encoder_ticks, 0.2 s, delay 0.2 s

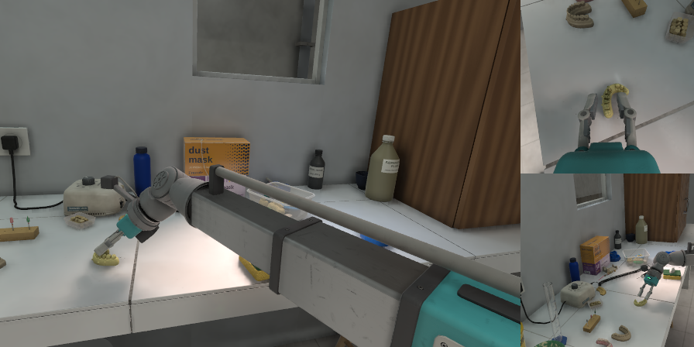R joints 63 132 173 37 -58 125, 541 -748 43, 70 -25 -67, -33 -94 0, 28. Torso joints 455. Camera 427 -109 377, -29 -92 -27, -96 29 6
2766,132,173,2472,1392,3473,28,455

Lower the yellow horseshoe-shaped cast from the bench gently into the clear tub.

2753,140,181,2370,1330,3526,28,455
